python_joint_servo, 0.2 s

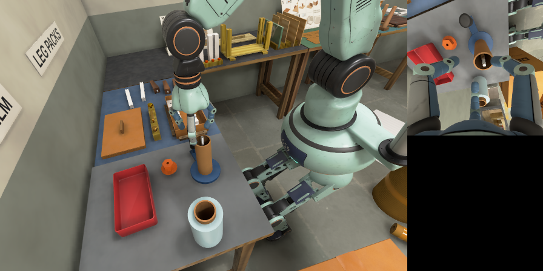R joints 1 4 113 0 50 -135, 397 -9 201, 1 0 -100, -69 72 -1, 66, tips 0 -41 146, 35 21 146, -35 20 146. Torso joints 145. Base. Camera 467 388 578, -17 -69 -71, -95 30 -7
arm.servo_j([0.020, 0.076, 1.977, 0.000, 0.874, -2.353])
arm.gripper.move(0.066)
arm.move_thumb(0.000, -0.041, 0.146)
arm.move_index(0.035, 0.021, 0.146)
arm.move_middle(-0.035, 0.020, 0.146)
torso.move(0.145)
base.move(0.000, 0.000, 0.000)

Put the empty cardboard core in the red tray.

arm.servo_j([0.003, 0.036, 2.022, -0.001, 0.878, -2.336])
arm.gripper.move(0.067)
arm.move_thumb(0.000, -0.042, 0.146)
arm.move_index(0.036, 0.021, 0.146)
